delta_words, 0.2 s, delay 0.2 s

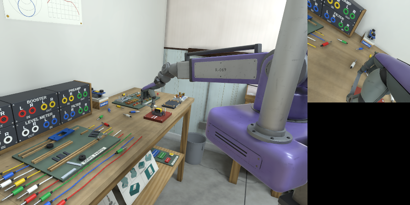R -23 361 1035, -5 100 -8, -83 0 56, 29, tips 15 11 123, 15 78 123, 7 33 70, -8 29 64, -17 31 57. Base. Camera 466, 2 32 95, 100 -5 0

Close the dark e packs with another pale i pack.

R right 62 down 8 away 80 ccw 6 close 15t500510499i501489500m500500500r500500499l500500501 B500500500
